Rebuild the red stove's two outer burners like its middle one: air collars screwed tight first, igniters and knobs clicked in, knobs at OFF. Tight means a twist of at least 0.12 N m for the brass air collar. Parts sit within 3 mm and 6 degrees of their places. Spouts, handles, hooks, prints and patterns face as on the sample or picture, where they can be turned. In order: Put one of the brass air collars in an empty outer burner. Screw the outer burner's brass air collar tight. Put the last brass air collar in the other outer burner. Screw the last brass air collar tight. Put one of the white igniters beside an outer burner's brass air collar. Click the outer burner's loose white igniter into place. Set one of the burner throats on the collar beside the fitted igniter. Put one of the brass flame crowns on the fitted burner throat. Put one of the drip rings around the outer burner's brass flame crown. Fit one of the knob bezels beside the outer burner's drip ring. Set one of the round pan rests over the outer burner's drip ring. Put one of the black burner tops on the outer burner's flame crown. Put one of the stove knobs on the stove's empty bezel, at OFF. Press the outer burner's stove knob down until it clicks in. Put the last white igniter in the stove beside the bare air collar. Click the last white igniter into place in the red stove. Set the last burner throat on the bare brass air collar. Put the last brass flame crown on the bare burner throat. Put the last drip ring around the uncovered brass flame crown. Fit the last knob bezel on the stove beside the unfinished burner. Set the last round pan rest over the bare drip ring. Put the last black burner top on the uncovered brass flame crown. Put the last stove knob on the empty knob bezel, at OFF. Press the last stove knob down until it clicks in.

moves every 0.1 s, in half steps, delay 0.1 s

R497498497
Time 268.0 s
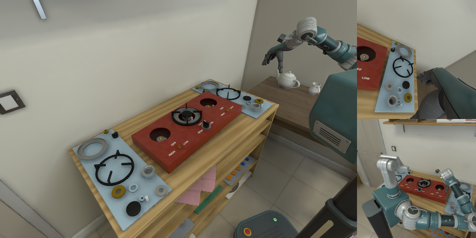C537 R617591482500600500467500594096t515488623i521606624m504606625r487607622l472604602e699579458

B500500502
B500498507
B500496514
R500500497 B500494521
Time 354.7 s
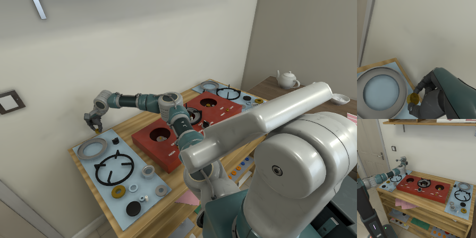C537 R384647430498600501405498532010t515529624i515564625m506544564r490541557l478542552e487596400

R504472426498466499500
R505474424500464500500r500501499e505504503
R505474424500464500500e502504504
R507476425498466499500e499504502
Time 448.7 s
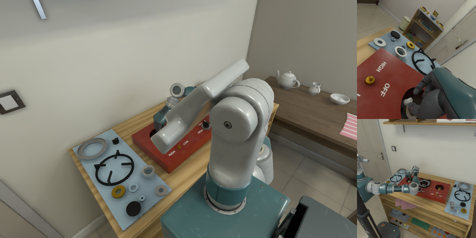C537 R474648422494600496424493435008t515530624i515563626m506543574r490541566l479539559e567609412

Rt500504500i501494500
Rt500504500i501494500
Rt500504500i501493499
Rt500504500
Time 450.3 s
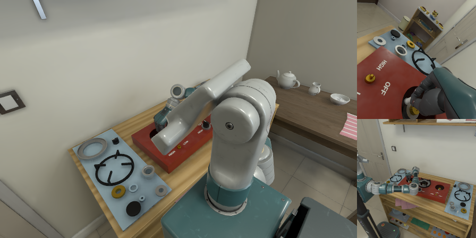C537 R474650422493600496424493435000t514542624i517551626m506543568r490541560l479540555e567610411

R502516496m500500497l500500498
R502520496m500500497r500501497l500500498
R500524497499500496500m500501498l500501498
Rr500501498
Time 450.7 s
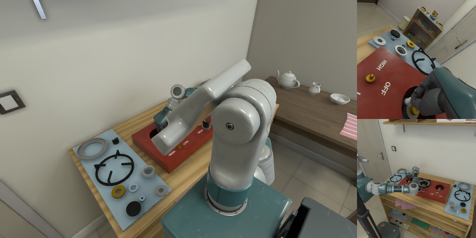C537 R474650422493600496424493435000t514542624i517551626m506543564r490541557l479541552e567610411

Rm500501499
Rr499501499
hold
R502526496
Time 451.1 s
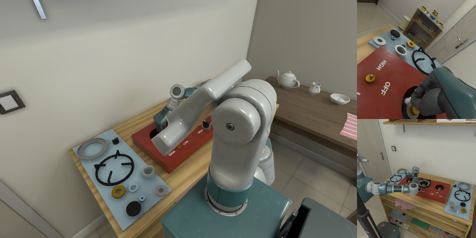C537 R474650422494600496424493436000t514542624i517551626m506545563r490542556l478541551e566610412

R502530496500498497500
R502532496
hold
hold
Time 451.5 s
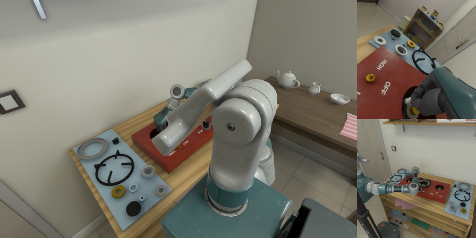C537 R474650422494600497424493435000t514542624i517551626m506545563r490542556l478542551e566610412

hold
R500512497r500501500
R500496497499498496500t502505498i501493497m500500502r500500502l500499501
R498494497502498493500t501495500i499505500m500499507r500498506l501499503
R499494496507500492500t501488501i499512500m500499507l501498507
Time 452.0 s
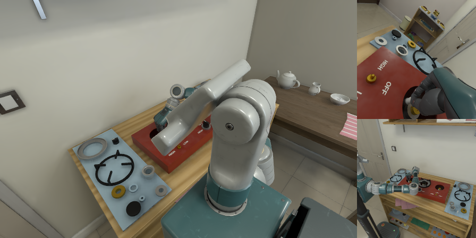C537 R474650422496600496425494435000t514542624i517552626m506545563r490543556l478541551e566610412

R499494493505500493500t500488500i498513500r500498507
R502496493502500496500m500500502
R499504496502500499500t500496500m500500502l500500502
R500512497m500500502r500500502l500500502
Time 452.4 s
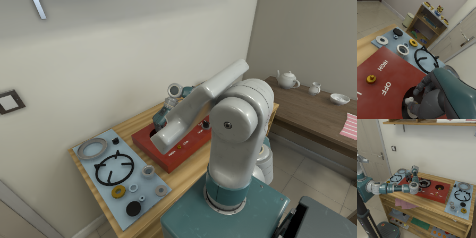C537 R474649422500600499424500434008t515530624i515563625m506544570r490540564l479539558e565609412

R500516497m500500502
R500514497m500500502
R500508497m500500502
hold
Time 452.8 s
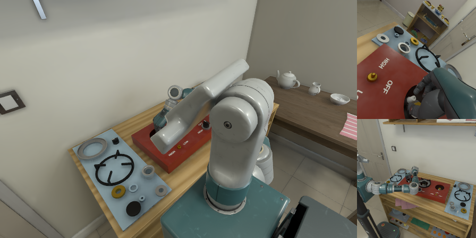C537 R474652422500600499424500435011t515528624i515565625m506544573r490540566l479539560e565610412

R500500497
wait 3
Rt500505500i500495500
hold
Rt500505500i501495500
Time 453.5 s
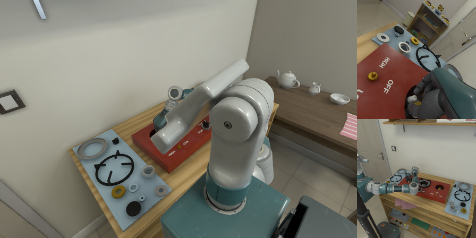C537 R474652422500600499424500435010t515529624i515564625m506544574r490540566l479539560e565610412

Rt500505500i501495500
Rt500504500i501495500
Rt500505500i500495500
Rt500503499i500496499
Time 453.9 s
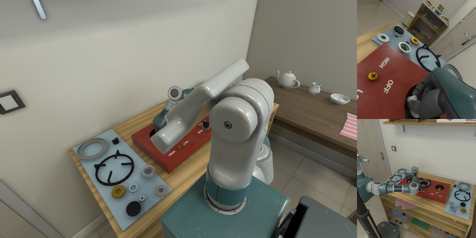C537 R474652422500600499424500435001t515535625i516559626m506544574r490540566l479539560e565610412

Rt501507497i501493497m500500498r500501498l500500498
Rt501509496i502491496m500500497r500500497l501500497
Rt501510497i502490497m500500497
Rm500500497r500500497l501501497
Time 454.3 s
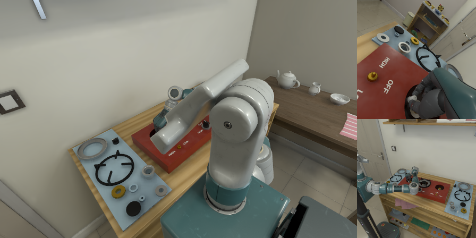C537 R474653422500600499424500435000t515536624i516558625m506544572r490540564l479539558e565610412

R500496497m500500497r500500497
Rm500500497l500500498
R500496497m500500497r500500497l500500498
hold
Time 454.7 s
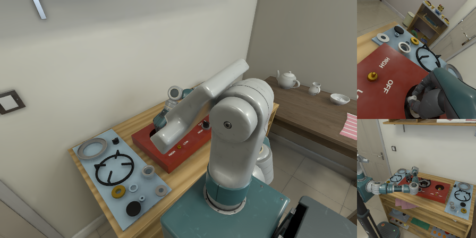C537 R474652422500600499424500435000t515536624i516558626m506544569r490540561l479540555e565610412

Rm500500497r500501497l500501498
hold
Rm500500497r500501498l500501498
hold
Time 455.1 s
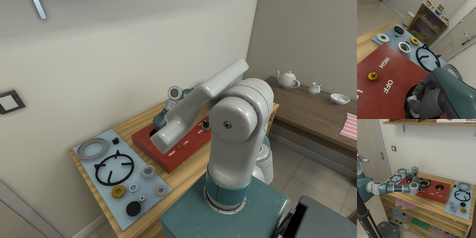C537 R474652422500600499424500435000t515536624i516558626m507544566r490541558l478541553e565610412

hold
Rt500505499i500495499
Rt500500499i500499500m500500501r500500501l500500501
Rt500499500i500501500
Rt500498500i500501500
Rt500498500i500502499
Rt500497500i500503500
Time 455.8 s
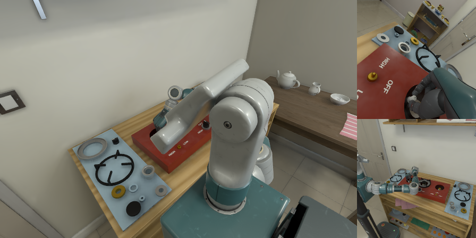C537 R474652422500600499424500435003t515534624i516560626m507544565r490541558l478541553e565610412

Rt500496500i499505499m500499503r500500502l500500502
Ri499504500m500498504r500500504l500500503
Ri499502500m500500507r500499503l501498505
Rr500500502l501499503
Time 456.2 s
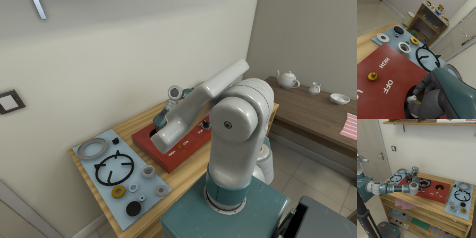C537 R474652422500600499424500435008t515530624i515564626m507543567r490541560l478541554e565610412

R499492496r500500502l500500502
R499480496i500499499m500500502r500500502l500500502
R498470491m499500502r500500502
R494468479r500500502
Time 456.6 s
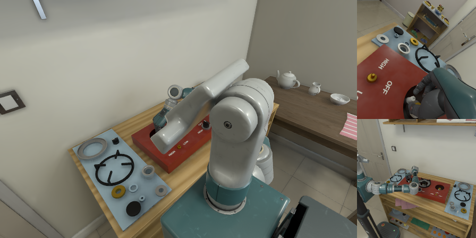C537 R474650422500600499424500435009t515530624i515564626m507544572r490541563l478540558e565609412

R486474457500502500500r500500502e501484502
R477484429502506499500l501499501e503490500
R472492410503508500500e500500500
R469500400501506502500r500500501e496504501
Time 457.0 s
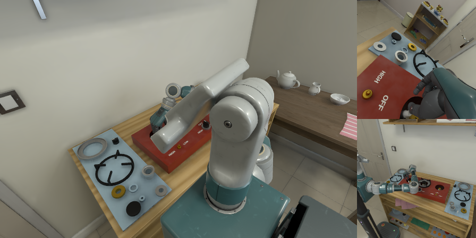C537 R471645413501600500423500436009t515530624i515564625m506544574r490540565l478540559e565607412

R466506397498506501500
R465510395498508501500
R467514401501508502500
R472516410501506502500
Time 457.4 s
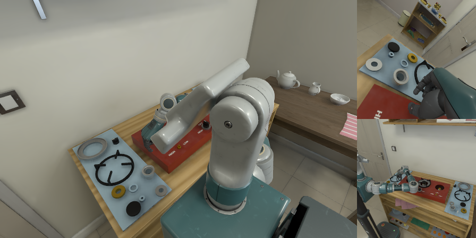C537 R464646392500600500420500440009t515530624i515564625m506544574r490540566l479539560e561608413

R478516428500504500500
R485516453
R493510475
hold
